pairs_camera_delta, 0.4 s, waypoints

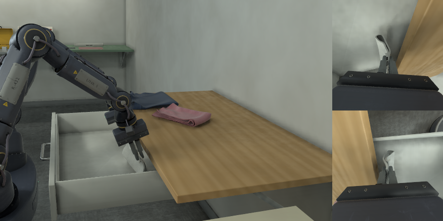R -95 158 1200, 26 87 41, -91 36 -19, 7. L -155 105 1383, 37 93 -4, 91 -35 20, 6. Base. Camera 1354, 3 -96 -28

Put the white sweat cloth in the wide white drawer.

R: position x=-8 y=+36 z=+7 rotation rx=+0.6 ry=+0.4 rz=-1.2 grip=-2 | L: position x=-8 y=+36 z=+8 rotation rx=+0.7 ry=+0.6 rz=-1.5 grip=-2 | base forward=+0 left=+0 turn_left=+0.0
